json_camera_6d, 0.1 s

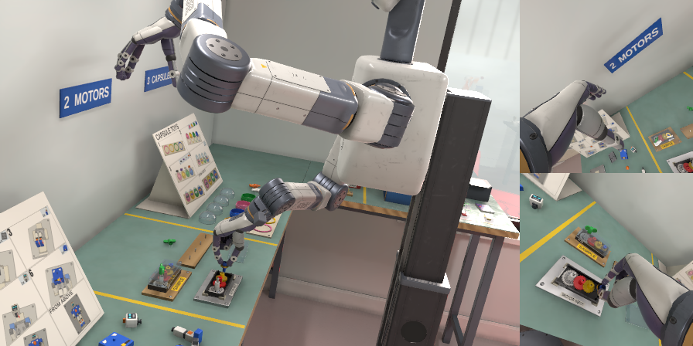R -91 225 1326, -15 94 30, -97 -20 15, 2, tips 15 33 124, 16 57 125, 7 44 68, -10 41 60, -21 40 54. L -240 -209 1132, -13 94 30, 97 18 -14, 96, tips 15 12 123, 21 -106 124, 4 -106 125, -13 -107 122, -28 -104 102. Camera 688, 13 -94 -30
{"right": {"position": [-0.091, 0.225, 1.326], "rotation": [-0.199, 0.268, -0.943, -0.969, -0.198, 0.148], "gripper": 0.002, "thumb": [0.015, 0.033, 0.124], "index": [0.016, 0.057, 0.125], "middle": [0.007, 0.044, 0.068], "ring": [-0.010, 0.041, 0.060], "little": [-0.021, 0.040, 0.054]}, "left": {"position": [-0.240, -0.209, 1.132], "rotation": [0.191, -0.274, 0.943, 0.973, 0.180, -0.144], "gripper": 0.096, "thumb": [0.015, 0.012, 0.123], "index": [0.021, -0.106, 0.124], "middle": [0.004, -0.106, 0.125], "ring": [-0.013, -0.107, 0.122], "little": [-0.028, -0.104, 0.102]}}

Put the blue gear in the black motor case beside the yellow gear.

{"right": {"position": [-0.092, 0.232, 1.329], "rotation": [-0.199, 0.267, -0.943, -0.969, -0.198, 0.148], "gripper": 0.000, "thumb": [0.016, 0.037, 0.123], "index": [0.017, 0.053, 0.124], "middle": [0.007, 0.044, 0.068], "ring": [-0.010, 0.041, 0.060], "little": [-0.021, 0.040, 0.054]}, "left": {"position": [-0.240, -0.209, 1.132], "rotation": [0.191, -0.274, 0.943, 0.973, 0.181, -0.144], "gripper": 0.096, "thumb": [0.015, 0.012, 0.123], "index": [0.021, -0.106, 0.124], "middle": [0.004, -0.106, 0.125], "ring": [-0.013, -0.107, 0.122], "little": [-0.028, -0.104, 0.102]}}
